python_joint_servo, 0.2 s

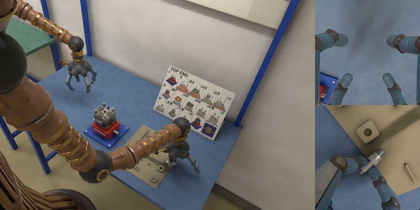R joints 36 17 -40 72 11 -86 -28, 640 -307 32, 0 0 -100, 87 50 0, 7, tips 0 -13 179, 134 0 167, 0 14 179, -134 0 167. L joints 73 70 -129 103 57 -60 -43, 499 396 115, 0 0 -100, -1 100 0, 101, tips 0 60 179, 61 0 179, 0 -60 179, -60 0 179. Torso joints 692. Base. Camera 73 -745 1108, 49 52 -69, 78 -62 9
right.servo_j([0.631, 0.302, -0.706, 1.261, 0.196, -1.493, -0.482])
right.gripper.move(0.007)
right.move_thumb(0.000, -0.013, 0.179)
right.move_index(0.134, 0.000, 0.167)
right.move_middle(0.000, 0.014, 0.179)
right.move_ring(-0.134, 0.000, 0.167)
left.servo_j([1.268, 1.216, -2.256, 1.797, 0.996, -1.047, -0.746])
left.gripper.move(0.101)
left.move_thumb(0.000, 0.060, 0.179)
left.move_index(0.061, 0.000, 0.179)
left.move_middle(0.000, -0.060, 0.179)
left.move_ring(-0.060, 0.000, 0.179)
torso.move(0.692)
base.move(0.000, 0.000, 0.000)

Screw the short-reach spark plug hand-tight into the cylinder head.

right.servo_j([0.624, 0.294, -0.680, 1.263, 0.184, -1.495, -0.378])
right.gripper.move(0.000)
right.move_thumb(0.000, -0.010, 0.178)
right.move_index(0.134, 0.000, 0.166)
right.move_middle(-0.001, 0.010, 0.178)
left.move_index(0.062, 0.000, 0.179)
